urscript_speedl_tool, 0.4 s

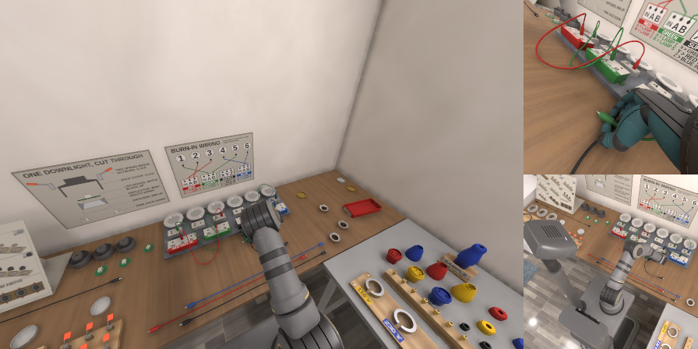R -75 755 519, -23 94 -26, -75 0 67, 6, tips 15 26 91, 15 52 92, 6 37 62. Base. Camera 756, 0 57 82, 100 0 0

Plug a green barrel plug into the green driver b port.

speedl(in_tool([0.009, -0.001, -0.029, 0.00, 0.00, 0.00]), a=5)
rq_move(246)
set_thumb([0.002, 0.002, -0.004])
set_index([0.004, -0.015, -0.004])
set_middle([0.000, 0.000, 0.000])
set_base([0.000, 0.000, 0.000])
